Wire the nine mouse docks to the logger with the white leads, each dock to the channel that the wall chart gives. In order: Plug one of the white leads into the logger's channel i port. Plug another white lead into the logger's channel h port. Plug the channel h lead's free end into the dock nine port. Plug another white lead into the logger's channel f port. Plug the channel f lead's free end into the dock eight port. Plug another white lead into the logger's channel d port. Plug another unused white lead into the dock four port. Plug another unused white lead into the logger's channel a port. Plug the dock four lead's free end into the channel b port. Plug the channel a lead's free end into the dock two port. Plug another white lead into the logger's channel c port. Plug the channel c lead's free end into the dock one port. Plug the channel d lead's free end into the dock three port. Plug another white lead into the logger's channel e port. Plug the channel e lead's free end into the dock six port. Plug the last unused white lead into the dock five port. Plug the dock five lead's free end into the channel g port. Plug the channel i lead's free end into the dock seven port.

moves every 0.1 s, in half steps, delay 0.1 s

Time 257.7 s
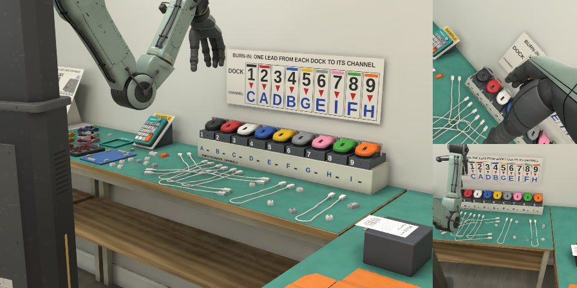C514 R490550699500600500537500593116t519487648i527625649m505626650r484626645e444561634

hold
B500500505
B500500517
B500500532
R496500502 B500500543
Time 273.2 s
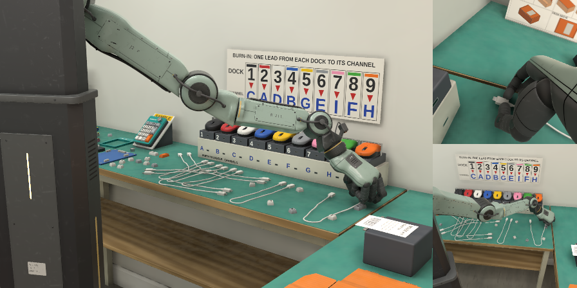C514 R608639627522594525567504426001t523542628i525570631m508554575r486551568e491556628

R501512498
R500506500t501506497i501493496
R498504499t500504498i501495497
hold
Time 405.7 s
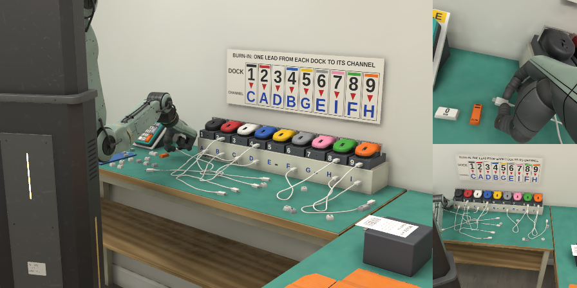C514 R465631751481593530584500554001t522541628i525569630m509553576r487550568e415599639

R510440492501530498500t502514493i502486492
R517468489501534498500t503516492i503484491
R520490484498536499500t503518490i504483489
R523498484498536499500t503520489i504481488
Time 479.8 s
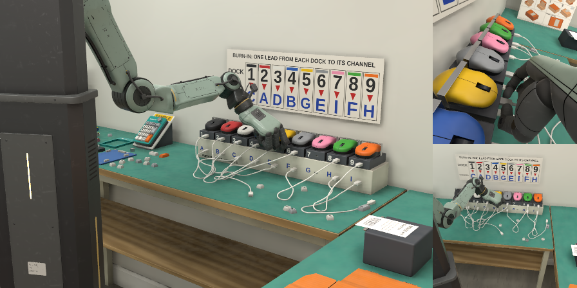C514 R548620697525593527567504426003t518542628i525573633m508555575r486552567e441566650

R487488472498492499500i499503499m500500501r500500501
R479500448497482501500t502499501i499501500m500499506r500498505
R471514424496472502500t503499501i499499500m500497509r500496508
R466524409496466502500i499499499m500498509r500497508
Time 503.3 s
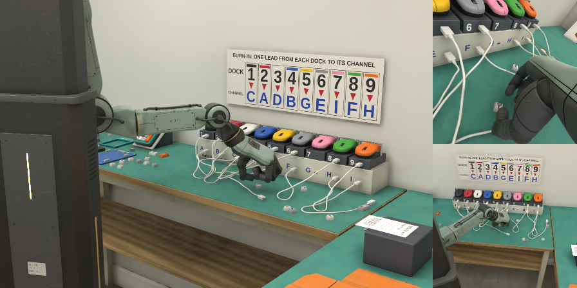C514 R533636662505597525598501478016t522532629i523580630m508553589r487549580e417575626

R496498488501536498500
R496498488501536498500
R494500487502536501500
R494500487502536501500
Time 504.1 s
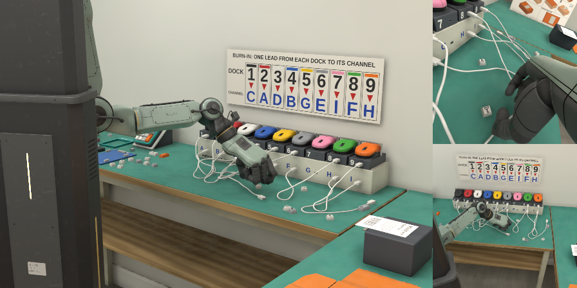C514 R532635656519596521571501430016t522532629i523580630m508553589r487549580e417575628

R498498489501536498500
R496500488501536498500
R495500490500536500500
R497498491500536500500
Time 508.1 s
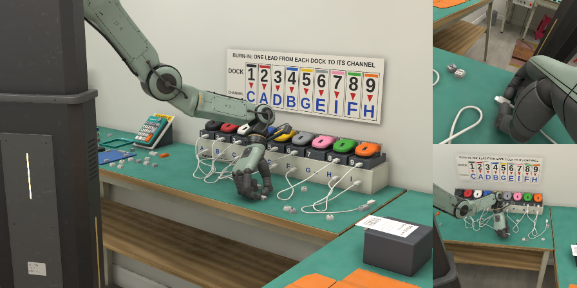C514 R533642640528593478431504428001t523541627i524570629m508553585r487549575e462557647

Ri503485493m500500496r500500497
Ri502486493r500500497
Rt501514493i501487493m500500496r500501497
Rt502516492i502485492m500500496r500501497
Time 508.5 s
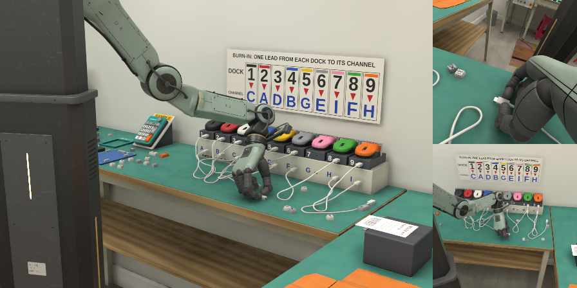C514 R533642640529593478431504428001t522541628i524570630m508553581r487549572e462557647

Rt503518490i504484490r500501497
Rt503519490i503483490m500501497r500501497
R499500502r500501498
R497492501r500502498
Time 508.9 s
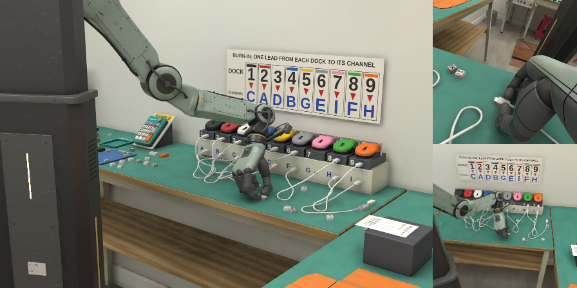C514 R533641640528593478431504428001t522542628i526570630m508554577r487550568e462557647

R498482499
R501476498499492502500
R503476499499482502500i501482489
R502472501499472502500
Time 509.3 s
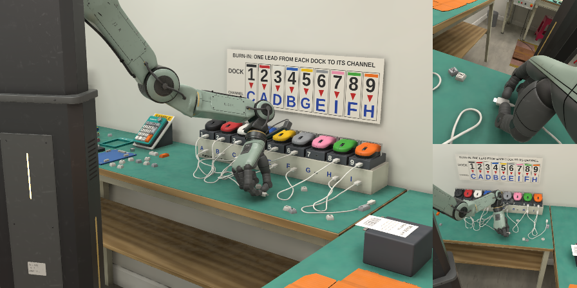C514 R533638640529594479434503425000t522543628i527570630m508554576r487552567e458560645

R502464501497468501500
R502462501496466499500
R505462503496464499500
R512462508497464501500
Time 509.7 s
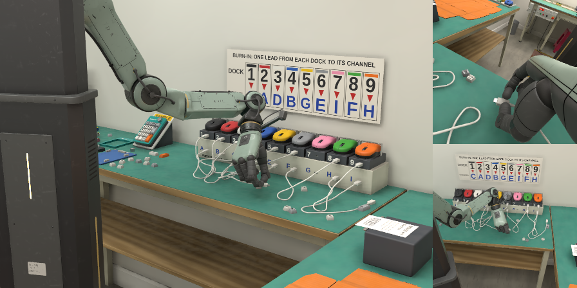C514 R534630640532593485455501411000t522543628i526570631m508554576r487552567e447566642

R520464513497464501500
R527468517497466501500
R531468522498466499500
R532468523501464498500
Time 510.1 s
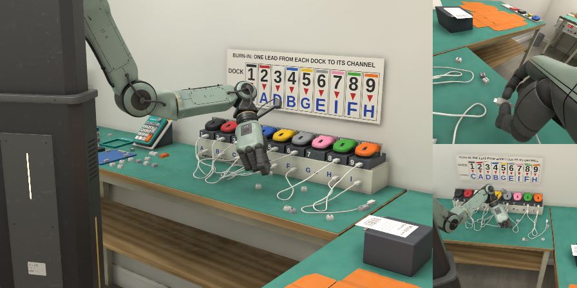C514 R539622644534594493480500402000t522543628i526570631m508554576r487552567e444567641

R532470523501464498500
R532474521500466500500
R535482520500466500500
R535492520501464498500
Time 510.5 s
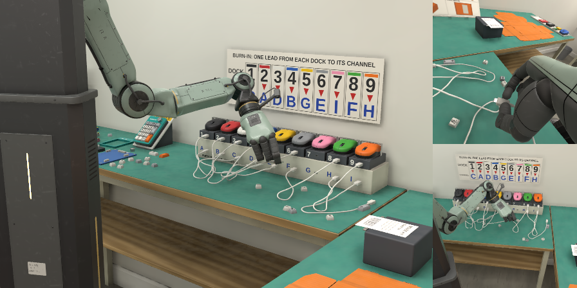C514 R547616650535594504510500401000t522543628i526570631m508554576r487552567e443568641

R535502520501464498500
R533506519501466498500t505518490i502482488
R534508517501466498500
R534512517501464498500
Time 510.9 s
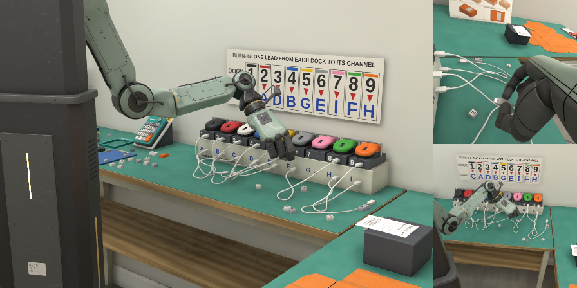C514 R554616654533594512533500406000t522542628i526570631m508554576r487552567e443568639

R536514518501464498500
R538520522499466497500
R543532526499466497500
R544550531499472497500
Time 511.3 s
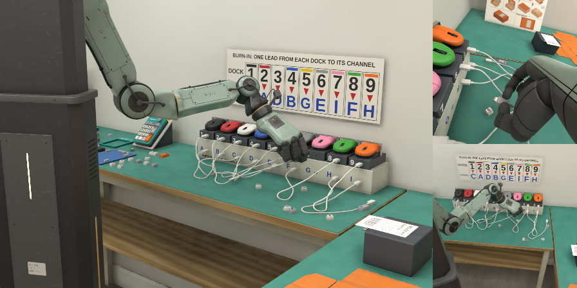C514 R562620659529594519557499418000t523542628i526570631m508554576r487552567e445567639

R544564536499478497500
R537558531499486497500
R525544521499492497500
R511526512499494497500
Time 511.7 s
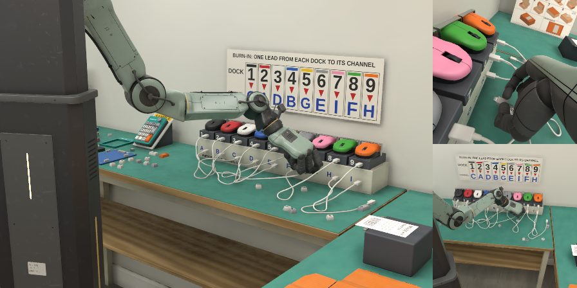C514 R571632666527594522569498428000t523542628i526570631m508554576r487552567e454563642

hold
R500500500
hold
hold
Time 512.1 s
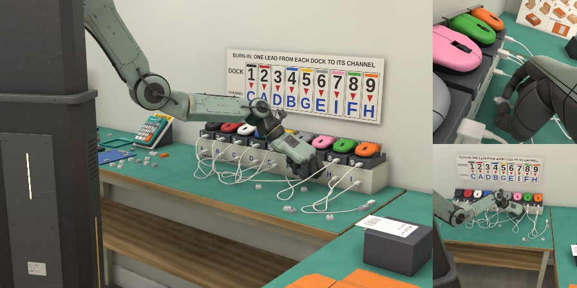C514 R572635667527594523570497429000t523542628i526570631m508554576r487552567e454563642

hold
hold
hold
hold
R504498505501494503500
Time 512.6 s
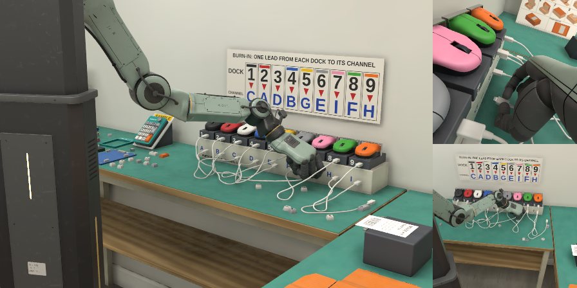C514 R572635667527593523570497429000t523542628i526570631m508554576r487552567e454563642

R509498508501488506500
R511496509503484507500
R511498509503484507500
R510498511
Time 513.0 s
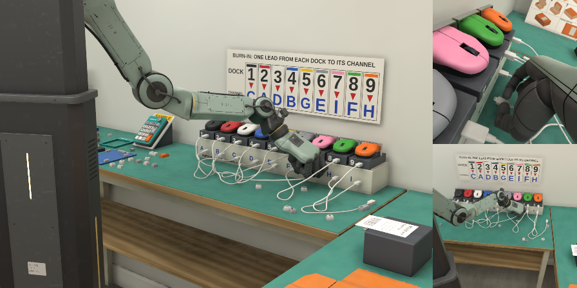C514 R574634669520594527578501437000t523542628i526570630m508554576r487552567e457561641

R510498511
R508498510
R506500509500498500500
R505500508
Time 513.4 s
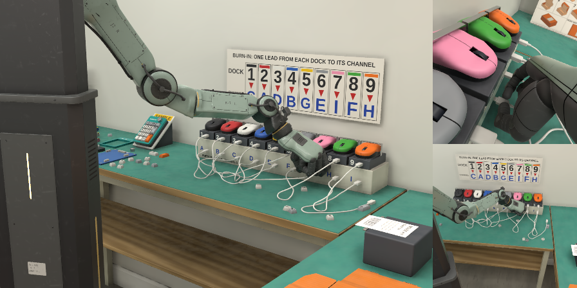C514 R575634671520594527578502438000t524542628i526570630m508554576r487552567e459559643

R506500506
R504500505
hold
hold
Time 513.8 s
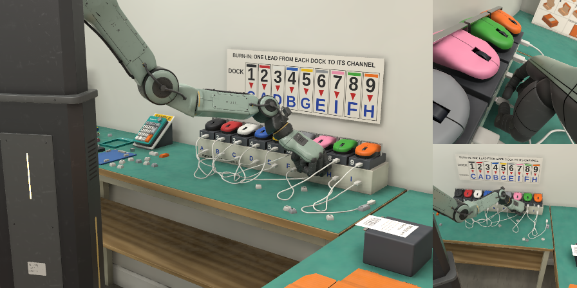C514 R576634671520594527578502438000t523542628i526570630m508554576r487552567e460559643

R505498508499504502500
R505498510495506504500
R507498512496504502500
R508498513499502502500
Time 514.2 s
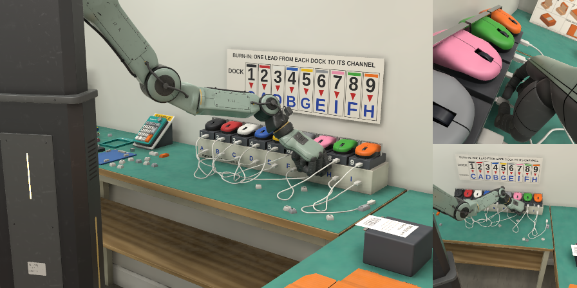C514 R576634672519595524576502435000t523542628i526570630m508554576r487552567e462557645

R510498514
R510498514
hold
hold
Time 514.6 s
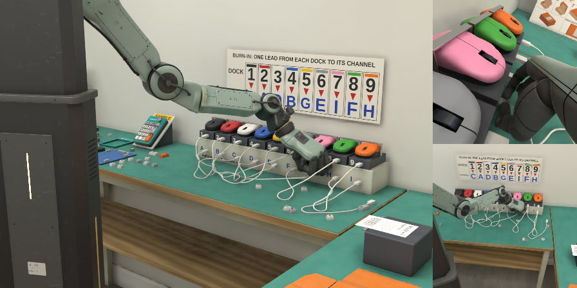C514 R576634672518595524576502435000t523542628i526570630m508554576r487552567e463556645

R505500508t504514493i502486491
R502500504t501505498i500495497
R501500503t500499500i499500500
R499500502i498501500
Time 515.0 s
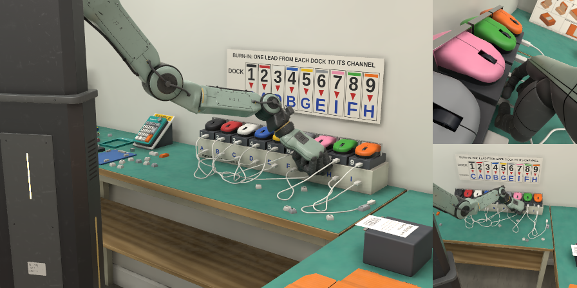C514 R576634673518595525576502435001t522542628i526570630m508554576r487552567e463557645

R498500499t500498500i500501500
R497498498t500498500i500501500
R496488495t500496500i500503500
R496478495500502500500t500494500i499508500m500499504r500498504
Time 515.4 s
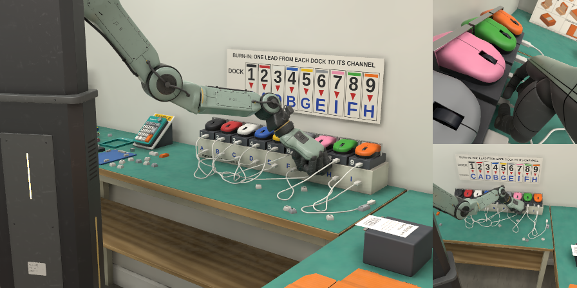C514 R576633672518595525576502435004t523540628i525572630m508554576r487552567e462558645

R494480494498508499500t500493500i498509500m500499508r500497507
R491490492497516501500i498506500m500498509r500497509
R487498487499524502500m500500507r500498507
R485498486499530502500m500500505r500500505
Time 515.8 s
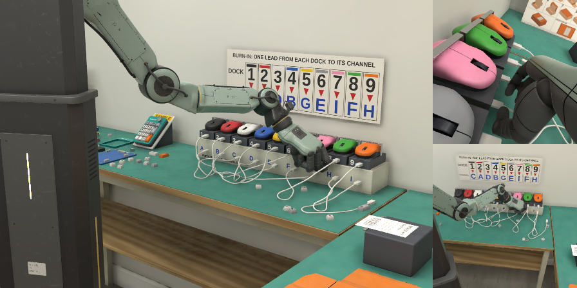C514 R574630670521595522568502427014t523533628i523580630m508552585r487548576e460558645

R482500484499534502500m500501504r500500503
R481500481497536501500m500500503r500500502
R482500476497534501500
R481498474499534502500r500500501
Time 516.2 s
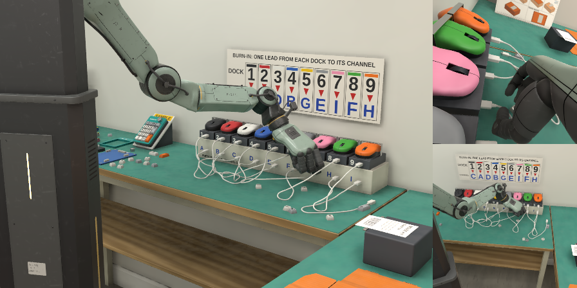C514 R570630664526596514544501410014t523533628i523580630m508552589r487548579e461557648

R479500467498534503500
R477500459498534503500
R473500454499536502500
R472500451499536502500
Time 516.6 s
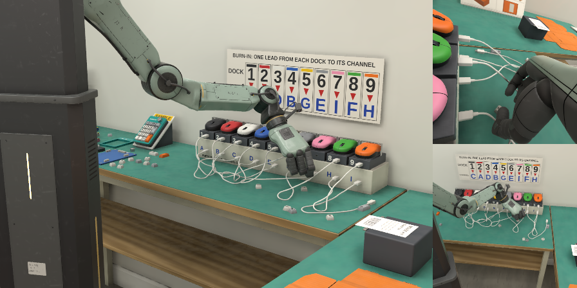C514 R565630656527596507522501402014t523533628i523580630m508552590r487548580e462556648

R474500452498534503500
R474500452498534503500
R474500452499534502500
R474500452501534503500
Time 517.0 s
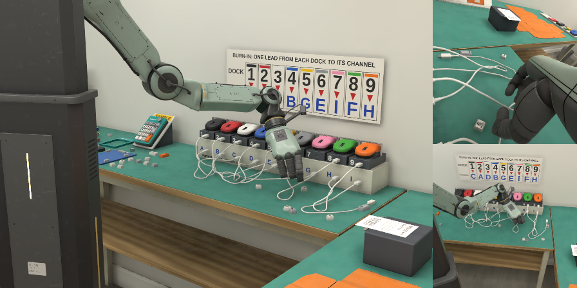C514 R559630644527596499493501400014t523533628i523580630m508552590r487548580e463556646

R472500451501534503500
R473502449498534503500
R471506445498536503500
R468508443501536503500
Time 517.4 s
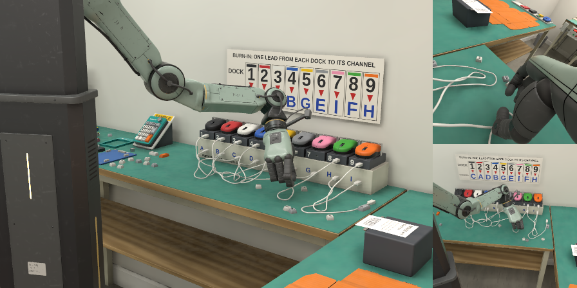C514 R553630634525597493469500405014t523533628i523580630m508552590r487548580e465556643

R466510442501534503500
R466512442501532503500
R472510451499526502500
R480508465499518502500
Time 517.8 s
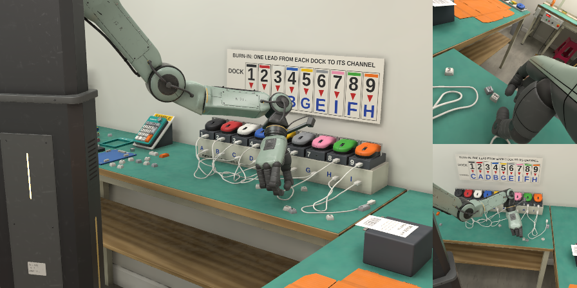C514 R546633621521597488448501415014t523533628i523580630m508552590r487548580e465556638

R489504483
R496502495
hold
hold
R510518495500504500500t500498501i500501500
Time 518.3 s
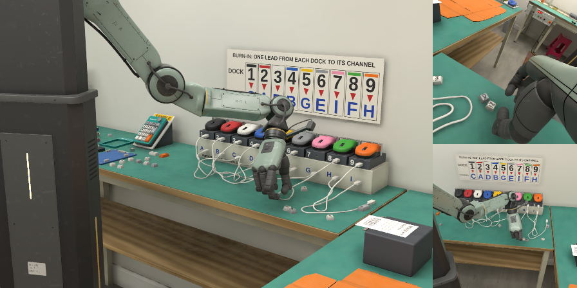C514 R545634619520597487445500417014t523533628i523580630m508552590r487548580e465557637

R519536489500506500500
R520536487500504500500
R517530489500504500500
R509518494
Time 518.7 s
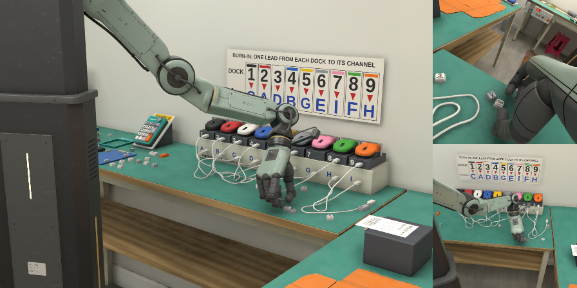C514 R548640617520597486442500418017t522531629i523581630m508552590r487548580e477547637

hold
hold
hold
Rt500501500i500499500
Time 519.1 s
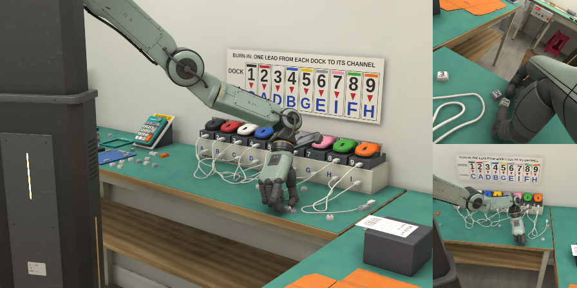C514 R549642616520597486442500419017t523531629i523581630m508552590r487548580e478546638

Rt500505500i500496500
Ri500495500
Ri500495500
Rt500502500i501495500
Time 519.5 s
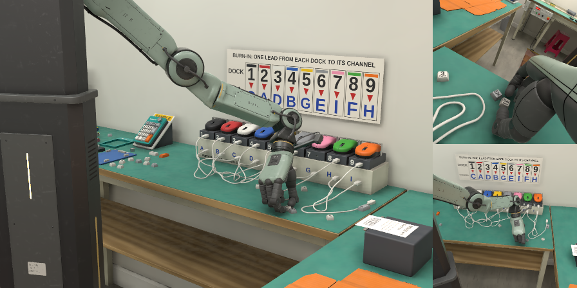C514 R549642616520597486442500419011t523535629i523577631m508552590r487548580e478546637

Ri501495500
Rt500502500i501495500
Rt499503500i500495500
Ri500495500
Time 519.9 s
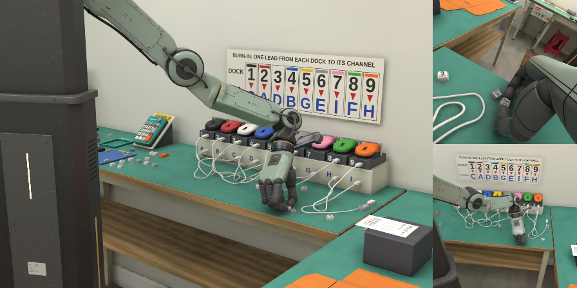C514 R549642616520597486442500419005t523538629i524571631m508552590r487548580e478546638

Rt499503500i500495500
Rt500500499i500498499
Rt501503497i501497497m500500497r500500497
Rt501505496i501495496m500499496r500500496
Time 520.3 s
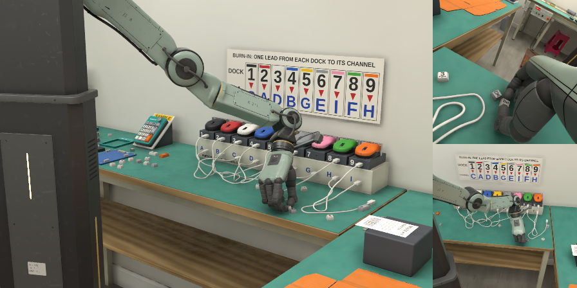C514 R549642616520597486442500419004t522538629i524569631m508552590r487548580e478546637

hold
Rt501507498i501493498m500500496r500500496
Rm500500496
Rm500500496r500500497
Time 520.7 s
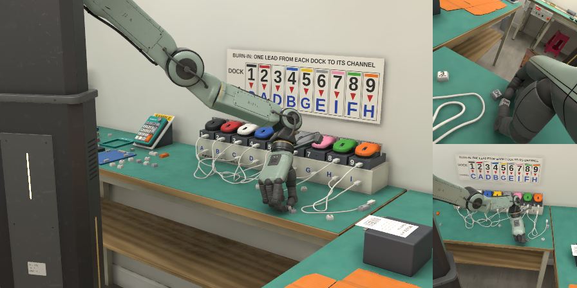C514 R549642616520597486442500419004t522538629i524569631m508552584r487549574e478546638

R500490500500496500500m500500496r500501497
R499478502500494500500
R496476502500488500500i501494496m500500496r500501497
R495486504500476500500
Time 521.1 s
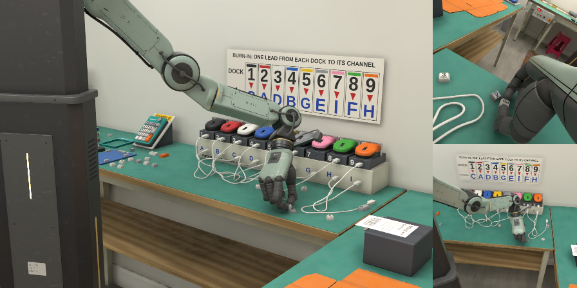C514 R549639616520597487444500417004t522538629i524569632m508552580r487549571e472552637

R492496505500468500500m500501497r500501497
R492500505500464500500
R492502505500462500500
R492500505498462499500m500501499r500501499
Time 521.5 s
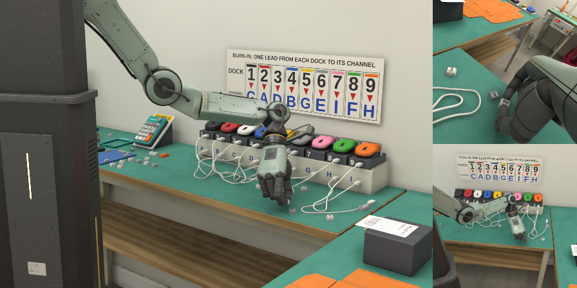C514 R547638618522597492466500406005t522538629i524569631m508553577r487550568e458561635

R494500506499464497500
R494500506499464497500
R494500506500464500500
R494500506500464500500
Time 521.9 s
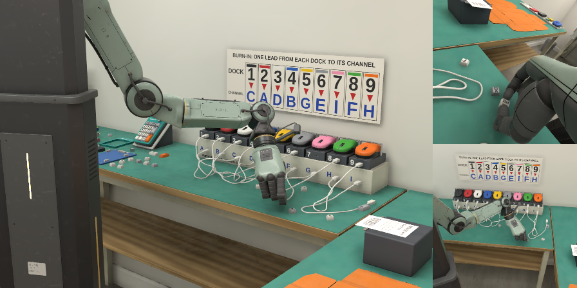C514 R546637619524597498494500400005t522538629i524569631m508554576r487551567e446568632

R494502506501462498500
R492502505501462498500
R493500503499464497500
R495500504500464500500
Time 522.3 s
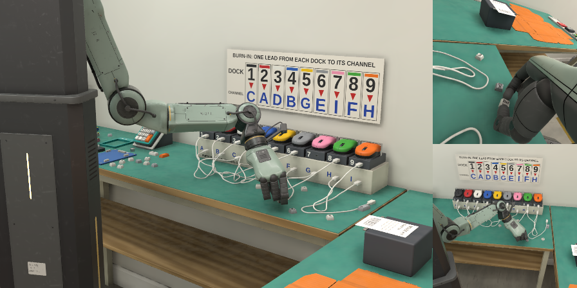C514 R545638621523597505523500403005t523538629i524569631m508554576r487551567e436572629

R496500507500464500500
R494500506501464498500
R492500505501464498500
R494500506501464498500
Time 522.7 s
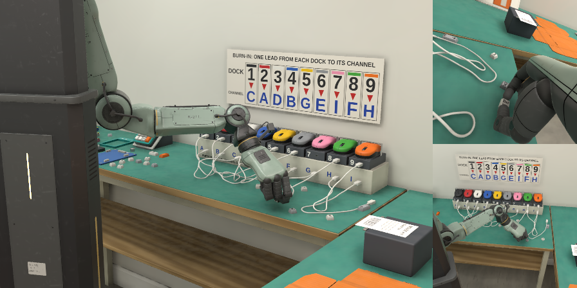C514 R543638622521597512549500413005t523538629i524569631m508554576r487551567e428574627

R497500505501464498500
R497500505500464500500
R494500506500464500500
R494498506501464498500
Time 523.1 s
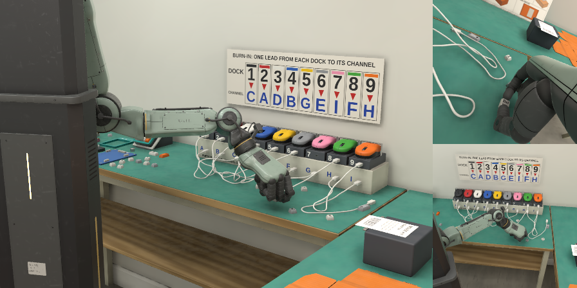C514 R542638624516597517571500430005t523538629i524569631m508554576r487551567e422575625

R494500506501464498500
R496500507500462500500
R497500505500462500500
R495500504500464500500
